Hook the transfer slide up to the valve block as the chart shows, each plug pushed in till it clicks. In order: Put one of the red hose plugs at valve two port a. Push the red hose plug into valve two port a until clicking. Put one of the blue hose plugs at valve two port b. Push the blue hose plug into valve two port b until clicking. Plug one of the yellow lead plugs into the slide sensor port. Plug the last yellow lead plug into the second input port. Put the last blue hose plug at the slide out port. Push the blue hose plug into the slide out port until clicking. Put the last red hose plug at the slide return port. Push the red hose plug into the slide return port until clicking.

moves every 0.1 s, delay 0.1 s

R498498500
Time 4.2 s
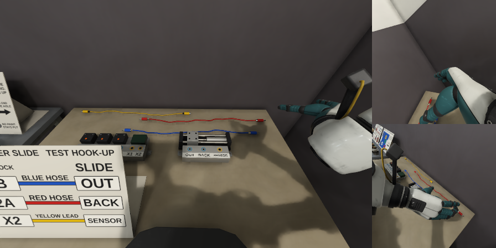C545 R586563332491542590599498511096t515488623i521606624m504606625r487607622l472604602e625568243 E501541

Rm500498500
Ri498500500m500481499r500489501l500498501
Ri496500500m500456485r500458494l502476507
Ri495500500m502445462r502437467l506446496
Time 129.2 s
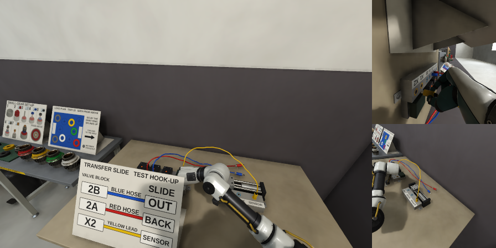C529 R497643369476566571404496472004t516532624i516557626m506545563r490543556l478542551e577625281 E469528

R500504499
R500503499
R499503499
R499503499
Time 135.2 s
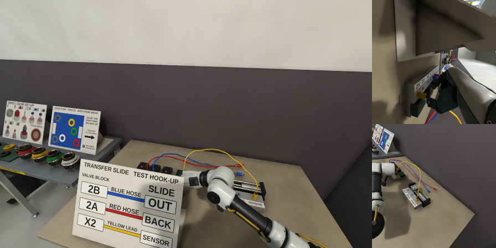C529 R500640362478566572404499472012t515528624i515566625m507543573r490540566l479539559e585621279 E469528

hold
hold
hold
R501483499500502500500t500497500i500503500
R502466499500504501500
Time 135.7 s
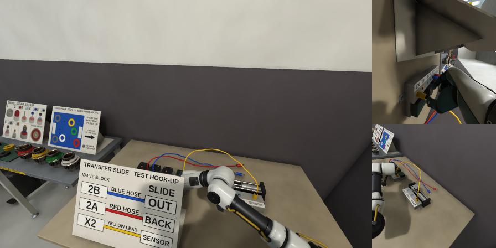C529 R500640362478566572404499472012t515528624i515566625m507544574r490540566l479539559e586619279 E469528

R500451504500508503500i500502500
R497447510500511504500
R497445518500515506500
R499448524501518507500
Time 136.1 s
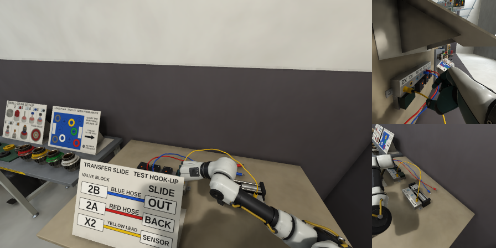C529 R501625364483566573402495481016t515525624i515569625m507544575r490540566l479539559e590613286 E469528

R503455527501520507500
R507460529501521507500
R513466530502521506500
R518473530502520505500
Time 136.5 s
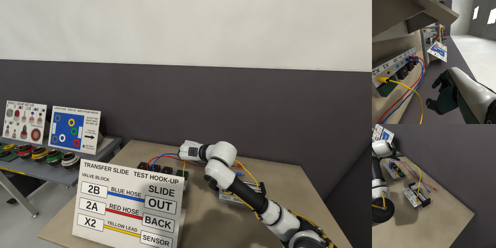C529 R504605376498564577402485510016t515525624i515569625m507544575r490540566l479539559e579617295 E469528

R525481530502521503500
R529487530501521501500
R533493529501522500500
R535497528500522499500
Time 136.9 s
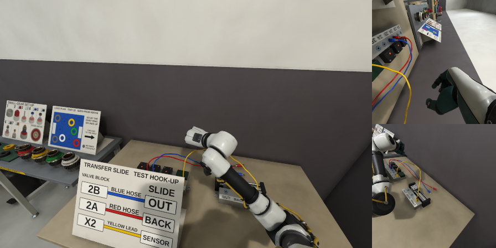C529 R515598388517563576409480536016t515525624i515569625m507544575r490540566l479539559e574617299 E469528

R537502525499521498500
R538504522498521497500
R538506518498521497500
R538507515497522498500
